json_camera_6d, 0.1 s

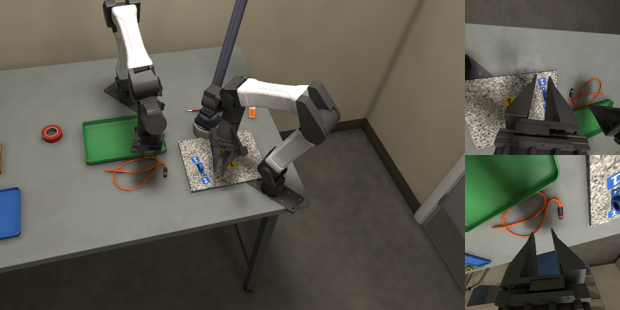R -246 -7 1321, -10 83 54, 100 7 7, 32. L -39 42 1276, -29 85 43, -94 -18 -29, 22. Camera 1976, 9 -62 -78
{"right": {"position": [-0.246, -0.007, 1.321], "rotation": [-0.025, -0.546, 0.837, 0.995, 0.066, 0.073], "gripper": 0.032}, "left": {"position": [-0.039, 0.042, 1.276], "rotation": [0.171, 0.491, -0.854, -0.940, -0.178, -0.291], "gripper": 0.022}}

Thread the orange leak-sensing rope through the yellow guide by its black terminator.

{"right": {"position": [-0.222, -0.001, 1.338], "rotation": [-0.058, -0.533, 0.844, 0.995, 0.037, 0.092], "gripper": 0.032}, "left": {"position": [-0.037, 0.016, 1.303], "rotation": [-0.120, 0.439, -0.891, -0.905, -0.417, -0.084], "gripper": 0.022}}
